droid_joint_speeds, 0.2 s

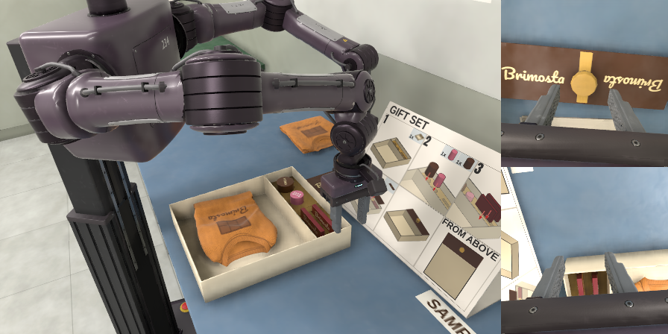R joints 101 13 -115 82 -69 13 33, 519 -45 142, 0 0 -100, -80 -60 0, 50. L joints 88 51 -109 83 -69 1 69, 516 329 70, 0 0 -100, 79 61 0, 60. Torso joints 792. Base. Camera 537 -709 706, -26 80 -54, 96 25 -9

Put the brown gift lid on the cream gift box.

[0.00, 0.00, 0.00, 0.00, 0.00, 0.00, 0.00, 0.55, -0.03, 0.00, 0.04, -0.02, -0.01, -0.01, 0.17, 0.45, 0.000, 0.000, 0.000, 0.00]
